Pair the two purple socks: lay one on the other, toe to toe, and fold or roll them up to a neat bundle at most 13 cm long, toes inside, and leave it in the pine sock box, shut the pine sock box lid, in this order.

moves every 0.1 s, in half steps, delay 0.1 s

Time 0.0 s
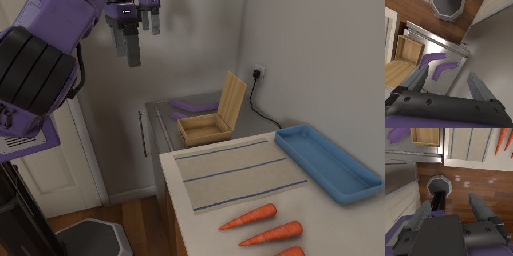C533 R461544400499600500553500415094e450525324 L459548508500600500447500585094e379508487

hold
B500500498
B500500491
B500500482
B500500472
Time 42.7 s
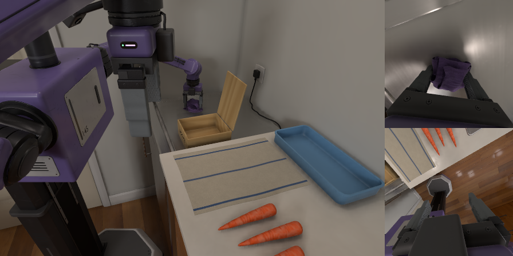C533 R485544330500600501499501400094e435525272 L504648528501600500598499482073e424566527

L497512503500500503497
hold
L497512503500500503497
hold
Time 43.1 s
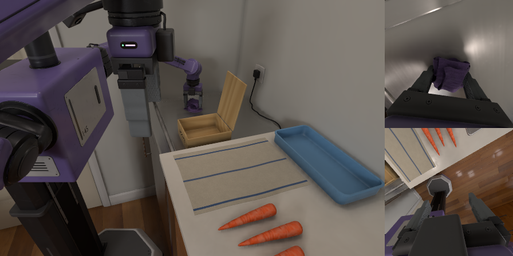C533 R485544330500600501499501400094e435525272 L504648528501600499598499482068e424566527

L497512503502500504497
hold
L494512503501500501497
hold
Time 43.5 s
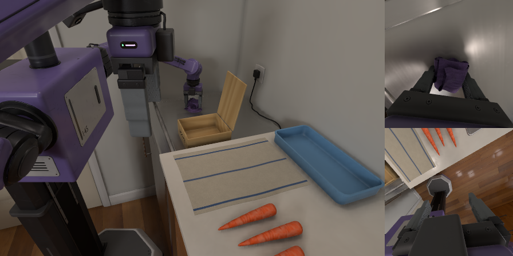C533 R485544330500600501499501400094e435525272 L504648528501600500598499482061e424566526

L494512503500500503497
hold
L497512503500500503497
hold
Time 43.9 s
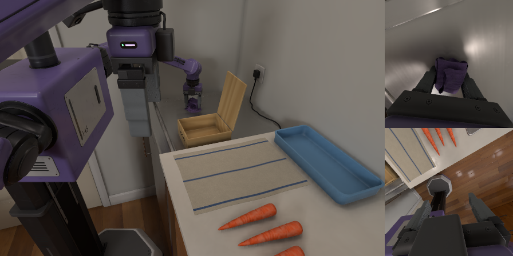C533 R485544330500600501499501400094e435525272 L504648528501600500598499482058e424566527

L497512503500498503497
hold
L497512503502500504497
hold
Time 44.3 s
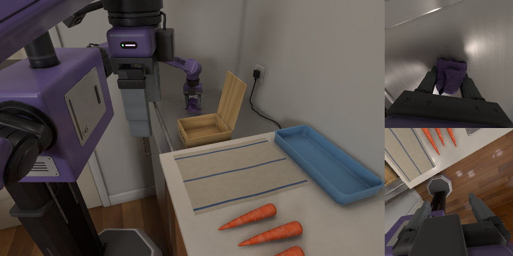C533 R485544330500600501499501400094e435525272 L504648528501600500599499483053e424566527

L497512503500500503497
hold
L494512503500500503497
hold
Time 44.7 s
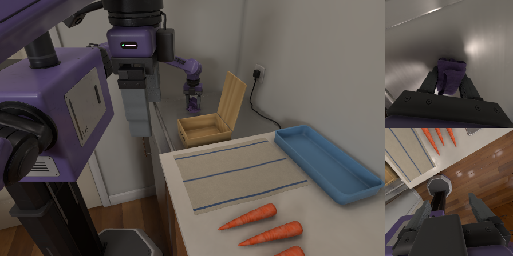C533 R485544330500600501499501400094e435525272 L504648528501600500598499483046e424566527

L497512503500500503497
L497512503
L497512503500500503497
hold
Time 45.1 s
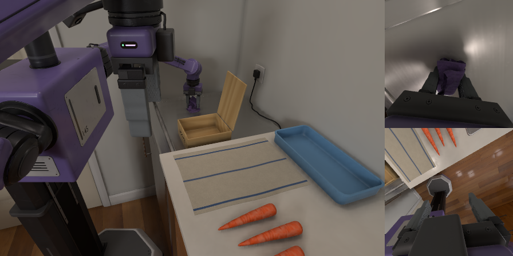C533 R485544330500600501499501400094e435525272 L504648528501600499598499483044e424566527

L496512504500500503497
hold
L494512503500500503497
hold
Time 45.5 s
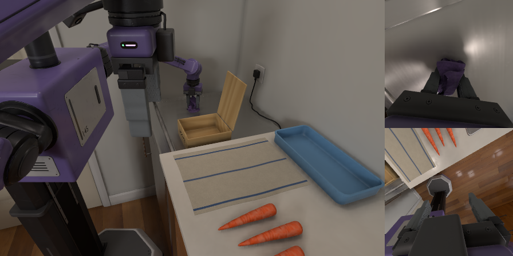C533 R485544330500600501499501400094e435525272 L504648528501600499598499482039e424566527

L497512503503500503497
hold
L497512503500500503497
L497512503500500503500
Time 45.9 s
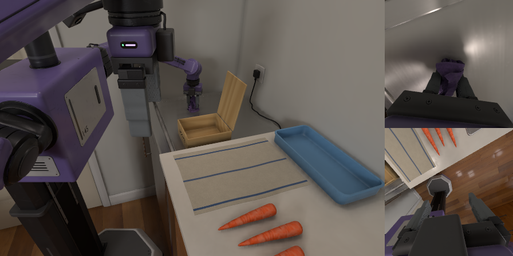C533 R485544330500600501499501400094e435525272 L504648528501600500598499482034e424566527

L497492497500500503497
L498460490
L501428482500500503497
L502404477
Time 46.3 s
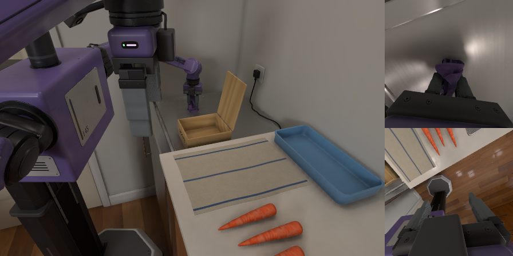C533 R485544330500600500499500400094e435525272 L504646528500600500598500482030e423566527

L502400472500500500497
L502402466
L507416449500494500497
L511434425500488503500
